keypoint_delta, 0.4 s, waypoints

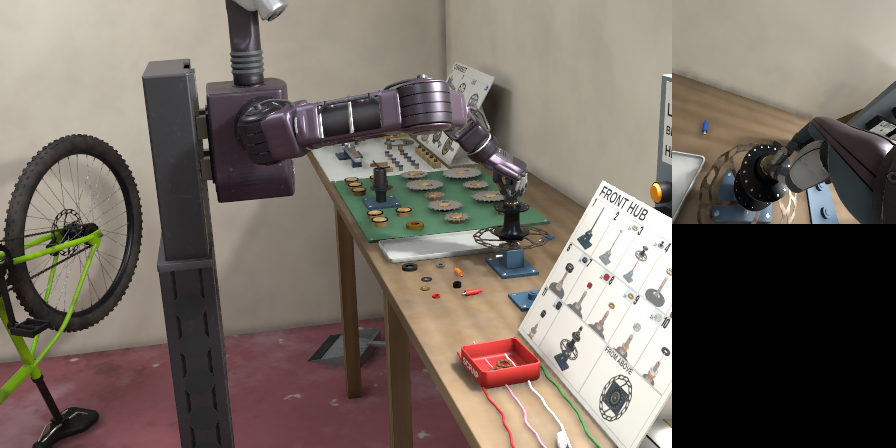R 331 511 1722, 6 97 24, 97 -1 -22, 0, tips 12 30 104, 14 49 103, 6 38 52, -9 36 47, -18 35 43. Base. Camera 673, -2 30 95, 100 6 0

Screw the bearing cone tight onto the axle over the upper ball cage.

R498500501507500500497500500t504529486i504475487m500499501r500500500l500500500 B500500500
